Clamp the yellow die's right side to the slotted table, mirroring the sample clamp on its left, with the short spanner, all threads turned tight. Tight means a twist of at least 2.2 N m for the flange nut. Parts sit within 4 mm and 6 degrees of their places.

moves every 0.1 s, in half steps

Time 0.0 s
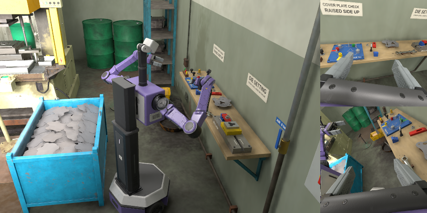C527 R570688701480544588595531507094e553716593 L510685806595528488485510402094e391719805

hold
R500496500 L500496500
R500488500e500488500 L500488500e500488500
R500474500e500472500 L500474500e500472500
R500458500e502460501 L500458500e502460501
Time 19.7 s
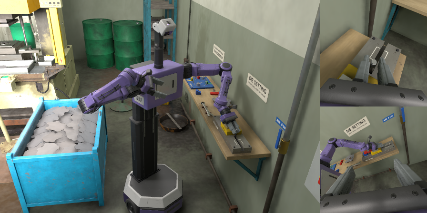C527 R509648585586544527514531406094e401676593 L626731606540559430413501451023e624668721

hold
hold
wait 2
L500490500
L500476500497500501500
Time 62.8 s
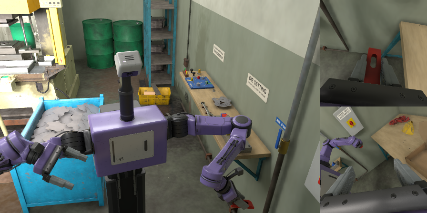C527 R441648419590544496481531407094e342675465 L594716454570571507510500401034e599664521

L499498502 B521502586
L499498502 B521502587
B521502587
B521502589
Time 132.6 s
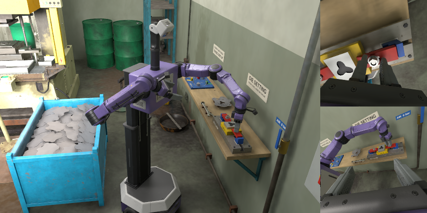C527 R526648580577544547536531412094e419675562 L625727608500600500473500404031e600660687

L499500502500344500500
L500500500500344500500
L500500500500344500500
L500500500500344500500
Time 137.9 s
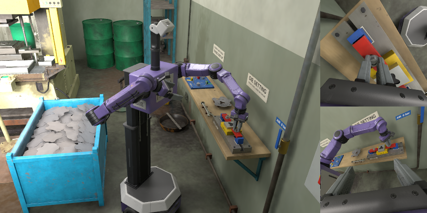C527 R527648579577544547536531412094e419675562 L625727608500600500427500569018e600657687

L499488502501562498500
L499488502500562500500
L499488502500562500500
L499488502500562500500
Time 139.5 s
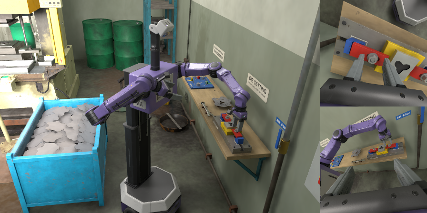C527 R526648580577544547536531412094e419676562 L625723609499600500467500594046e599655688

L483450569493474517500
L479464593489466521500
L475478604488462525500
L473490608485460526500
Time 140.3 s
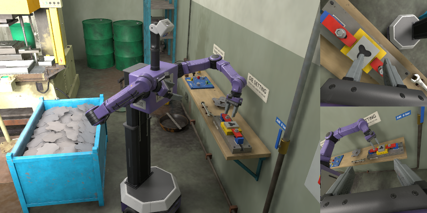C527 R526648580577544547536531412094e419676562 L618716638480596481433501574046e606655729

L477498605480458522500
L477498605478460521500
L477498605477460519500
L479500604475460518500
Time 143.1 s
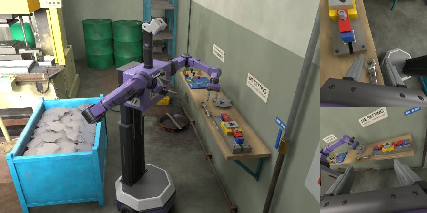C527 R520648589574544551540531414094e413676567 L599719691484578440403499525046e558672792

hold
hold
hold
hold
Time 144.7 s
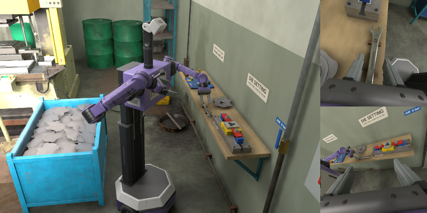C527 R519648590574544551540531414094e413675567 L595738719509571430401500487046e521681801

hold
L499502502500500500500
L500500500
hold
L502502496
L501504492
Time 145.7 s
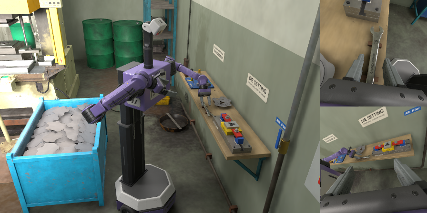C527 R519648590574544551540531414094e413676567 L596741715509571430401500487046e524681801

L505536465
L505530476
L503522488
hold
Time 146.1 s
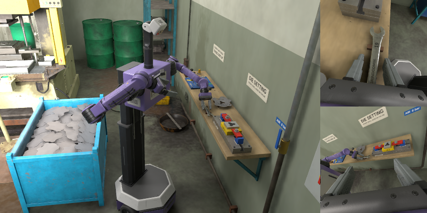C527 R520648589574544551540531414094e413675567 L597747711509571430401500487046e531681800

hold
hold
hold
L500500500498500499460
L500500500498500499460
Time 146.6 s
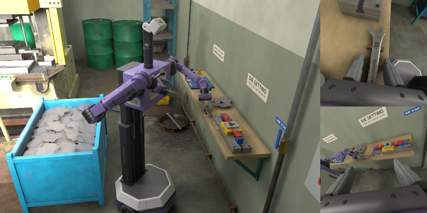C527 R519648589574544551540531414094e413675567 L597747710509571430401500487045e531681800

L500500500500500500460
L500500500500500500481
hold
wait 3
L500486500
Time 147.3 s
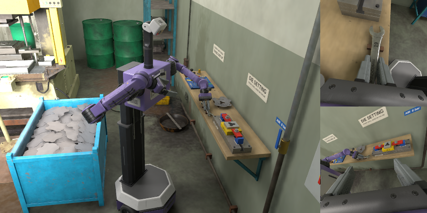C527 R519648589574544551540531414094e413675567 L597747710509570430401500487019e531681800

L502468496
L509438489500496500500
L519414475500490500500
L531392461500484500500
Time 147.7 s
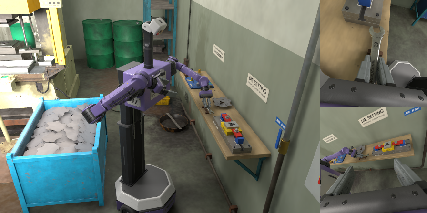C527 R520648590574544551540531414094e413675567 L598739709511571430401500485019e530681800

L539382447500480500500
L546384430500474500500
L546396413500470500500
L541420394500464500500
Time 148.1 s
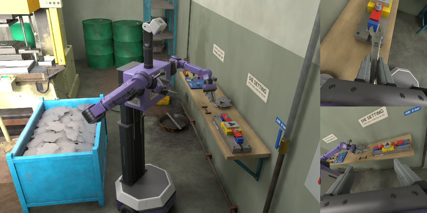C527 R519648590574544551540531414094e413675567 L605721699519571433404500472019e539679799

L535444376500460500500
L525468364500458500500
L513484358500456500500
L493494359500456500500
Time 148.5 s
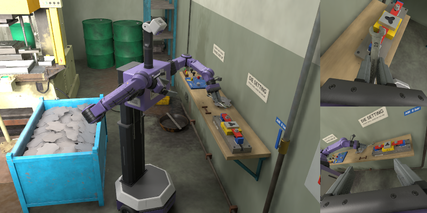C527 R520648590574544550540531414094e413675567 L610715678534573440413500451019e562672790

L474498362498454499500e642440364
L457498368498452499500e630440346
L446498374498450499500e615444320
L444498384498448499500e594450307
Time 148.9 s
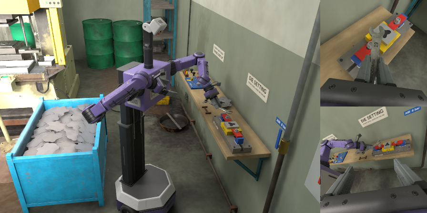C527 R520648590574544550540531414094e413676567 L605714657548573451429500430019e584662766

L447498392500448500500
L454498397500448500500
L460500397499450502500
L470500393499450502500
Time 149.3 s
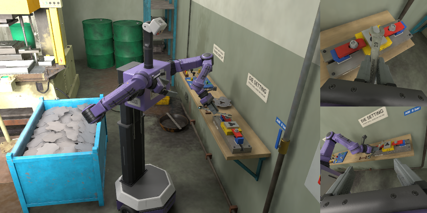C527 R520648589574544551540531414094e413675567 L598714639560573468453500412019e593654734

L478500385500450500500
L483504378500450500500
L484510375500450500500
L486522380499454502500
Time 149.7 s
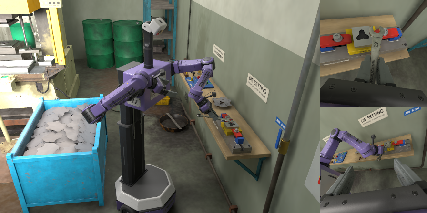C527 R520648589574544551540531414094e413675567 L595715620566574487480501402019e588653703

L486530391499458502500
L490530414497468501500
L494524441498478499500
L498514469498488499500
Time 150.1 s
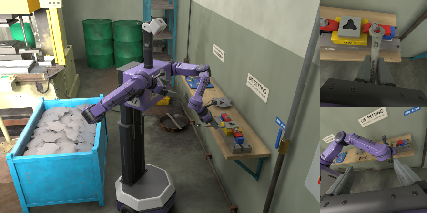C527 R519648589574544551540531414094e413675567 L593720605567574501501500400019e578659683

L501506487
L502502496
hold
hold
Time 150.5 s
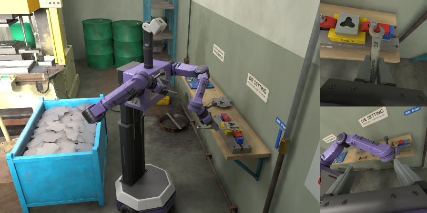C527 R520648589574544551540531414094e413675567 L593721603567574502503500400019e576660681

hold
L502506501
L506512502502500501500
L516522504
L524526505
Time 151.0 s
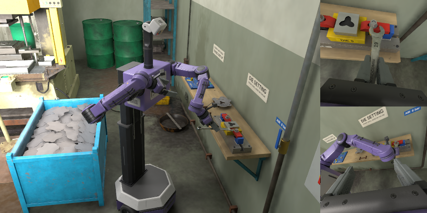C527 R519648589574544551540531414094e413675567 L594723603567574502503500400019e576661681

L529520508
L529512509
L528502511
L528500511
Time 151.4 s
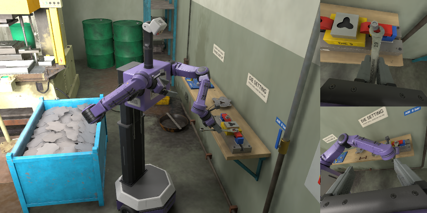C527 R520648589574544551540531414094e413675567 L598726604567575503503501400019e577663682

L529498509
L533498509
L523502507
hold
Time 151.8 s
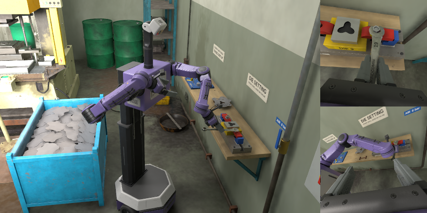C527 R520648590574544551540531414094e413675567 L603726606567574503504501400019e579663684

hold
hold
hold
L501498503500502500500
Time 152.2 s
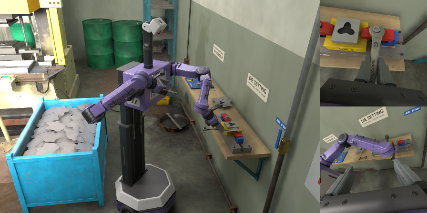C527 R519648589574544551540531414094e413675567 L603725606567574503504501400019e579663684

L502498505500506500500
L501498509500512500500
L499498513500518500500
L500498515500522500500
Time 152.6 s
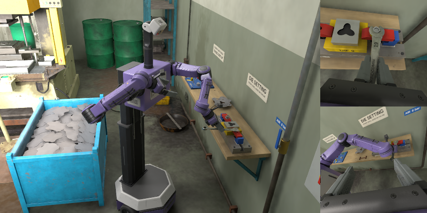C527 R519648589574544551540531414094e413675567 L603725607567574499499501400019e581662687

L501498520500526500500
L504498523500530500500
L504498528500536500500
L505500530500538500500
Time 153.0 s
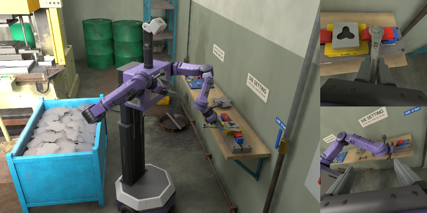C527 R519648589574544551540531414094e413675567 L603725610566574489484500401020e586662695

L509500532500540500500
L511500532500542500500
L512500535500542500500
L512500533501542498500
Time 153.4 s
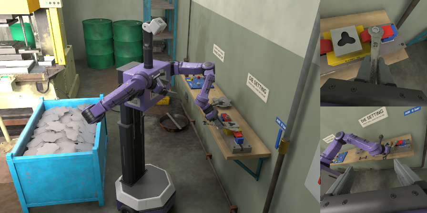C527 R519648589574544551540531414094e413675567 L604725614562574475463500407020e591662707

L514500534501542498500
L517500533503542499500
L519500534502542501500
L519500532502540501500
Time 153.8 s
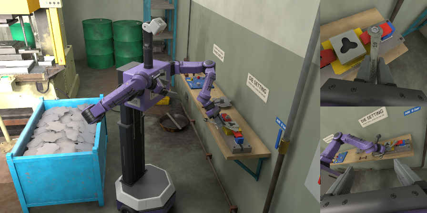C527 R519648589574544551540531414094e413675567 L606725618555574462444500417020e594663719

L521500528500536500500
L518500525501528498500
L516500519501520498500
hold
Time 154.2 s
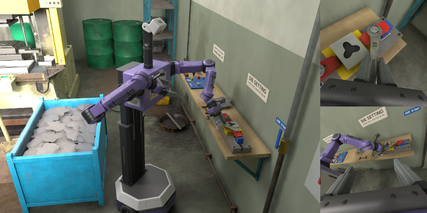C527 R519648589574544551540531414094e413675567 L607725621549574454432500427021e595664727

hold
hold
hold
L512500513500506500500
L513500516500510500500
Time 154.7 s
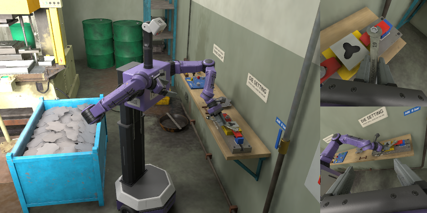C527 R519648589574544551540531414094e413675567 L607725621548574453430500428021e595664728

L513500516500512500500
L513500516501512498500
hold
L512500513
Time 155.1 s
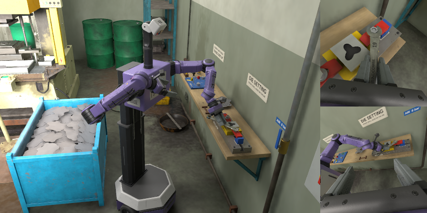C527 R519648589574544551540531414094e413675567 L608725622546574451427500431021e595664730

hold
L510500513502504501500
hold
hold
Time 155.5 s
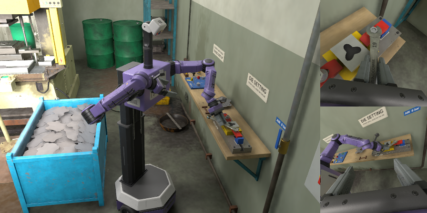C527 R519648589574544551540531414094e413675567 L608725622545574451427500432021e595664731

hold
hold
L507500509501498498500
L506500507501494498500
L502500501501488498500
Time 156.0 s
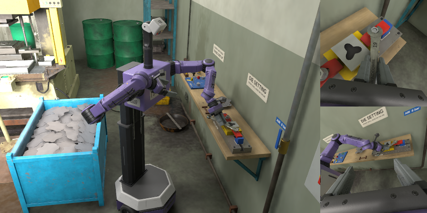C527 R519648589574544551540531414094e413675567 L608725622547574452429500430020e595664730

L496500498500486500500
L481498503502488501500
L467490512
L463468528500496500500
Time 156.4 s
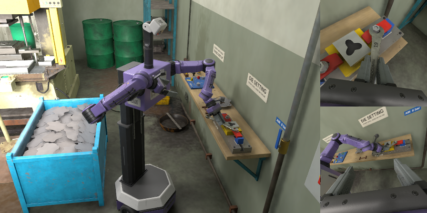C527 R520648589574544551540531414094e413675567 L605724623550574456433501426019e594663727

L466446547500506500500
L478440580498516499500
L488448609498526499500
L496468632498532499500
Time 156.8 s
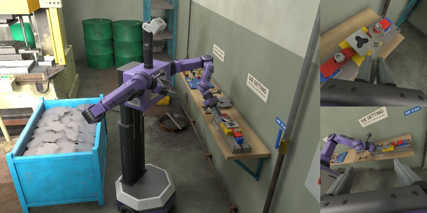C527 R519648589574544551540531414094e413675567 L602716636546574451426500432019e593659741

L501482641498534499500
L512494641498536499500
L526496638496538498500
L530498638496538498500
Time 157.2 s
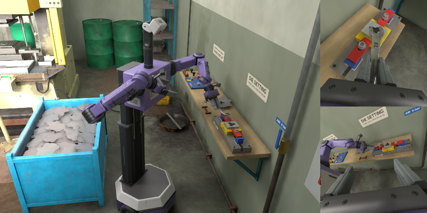C527 R519648589574544551540531414094e413675567 L604715659535573442414500449019e581664771

L529498641496536498500
L515498644496534498500
L503498646496532498500
L486502645496532498500e350544577
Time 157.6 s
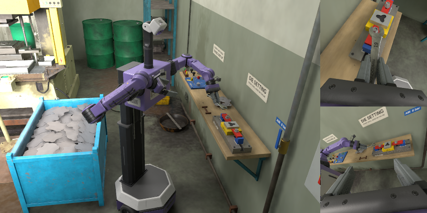C527 R520648590574544551540531414094e413675567 L606715682524572435406500466019e559672791

L473510640498532499500
L464538630498530499500
L460566613498526499500
L461590590498522499500
